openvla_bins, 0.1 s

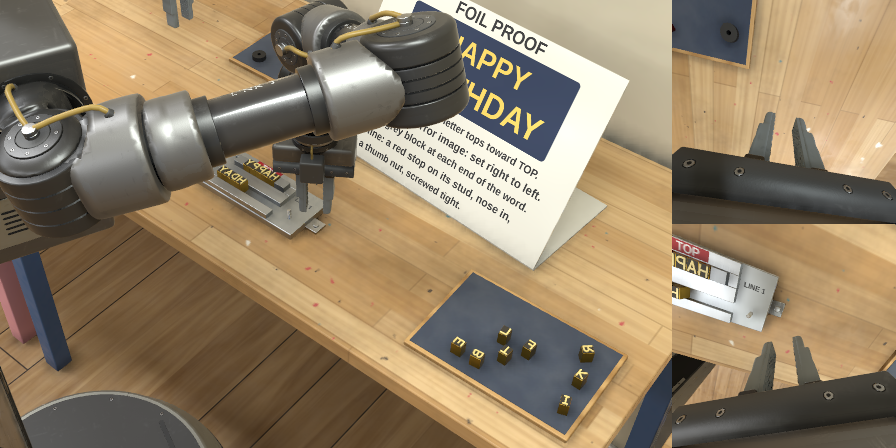R -29 -31 1399, -1 70 71, 99 8 -7, 23. L -268 -357 1672, -1 71 71, -63 54 -55, 23. Base. Camera 1055, 1 -70 -71

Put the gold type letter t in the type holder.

144 138 118 128 153 154 53 128 128 128 128 128 128 53 128 128 128
